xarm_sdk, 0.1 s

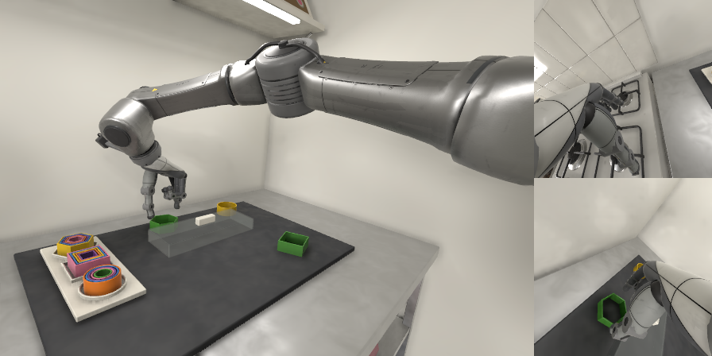R 712 -546 68, 0 0 -100, -19 -98 0, 45, tips 12 9 134, 16 93 136, 7 47 80, -11 43 71. L 674 -1 254, 0 0 -100, -100 0 0, 104, tips 9 10 133, 25 -112 135, 7 -113 135, -11 -113 131. Base. Camera 291 8 320, 27 -93 -23, -95 -30 9
right.set_servo_cartesian([712.1, -546.2, 67.6, -179.8, -0.1, -10.7])
right.set_gripper_position(371)
right.move_thumb(11.7, 8.6, 133.7)
right.move_index(16.5, 93.3, 135.7)
right.move_middle(7.1, 46.7, 79.6)
right.move_ring(-10.7, 43.4, 71.3)
left.set_servo_cartesian([673.9, -0.6, 254.4, 179.9, 0.1, -90.0])
left.set_gripper_position(850)
left.move_thumb(8.8, 9.9, 133.1)
left.move_index(24.9, -112.5, 134.8)
left.move_middle(6.5, -112.5, 135.3)
left.move_ring(-11.3, -113.2, 131.3)
base.move(0.0, 0.0, 0.0)

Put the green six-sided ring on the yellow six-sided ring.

right.set_servo_cartesian([711.6, -547.2, 62.8, -180.0, -0.2, -10.9])
right.set_gripper_position(373)
right.move_thumb(12.2, 8.3, 133.8)
right.move_index(16.5, 93.5, 135.7)
right.move_middle(7.1, 46.8, 79.7)
right.move_ring(-10.8, 43.8, 70.6)
left.set_servo_cartesian([674.0, -0.1, 254.4, 179.9, 0.1, -90.0])
base.move(-0.1, 0.0, 0.0)
